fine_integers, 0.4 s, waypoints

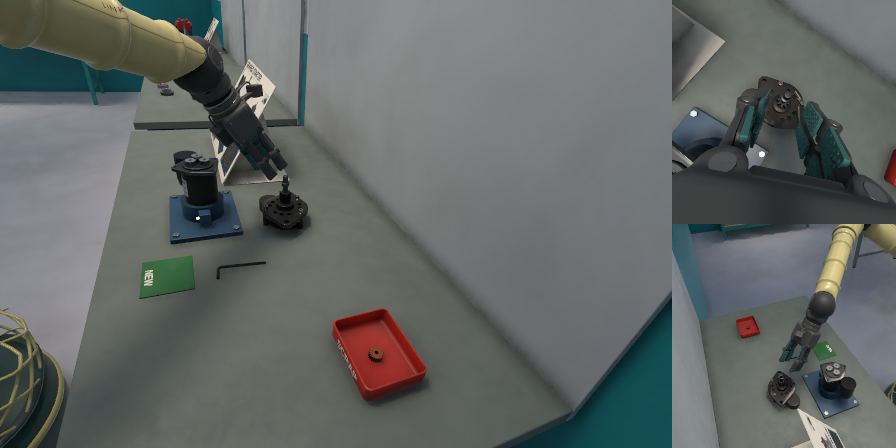R 859 -292 161, 55 8 -83, 15 -99 0, 46. Base. Camera 608 -959 464, 47 70 -53, 86 -50 9
85883,-29227,16124,-29577,-2301,-8971,4568,0,0,0

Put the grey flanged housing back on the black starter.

86722,-29258,14950,-29591,-2260,-9099,4568,8,1,-1
